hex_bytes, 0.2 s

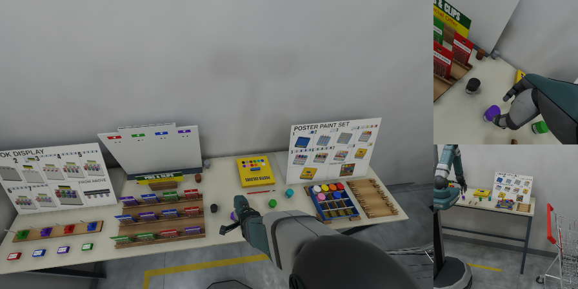R 76 745 241, -10 100 0, 4 0 100, 22, tips 15 21 125, 15 72 126, 6 44 74. Base. Head 83 52. Camera 825, 0 78 62, 100 0 0

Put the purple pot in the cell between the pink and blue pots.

7EF80189A800800800BCF7F87E3800802822800800800800800800800800800
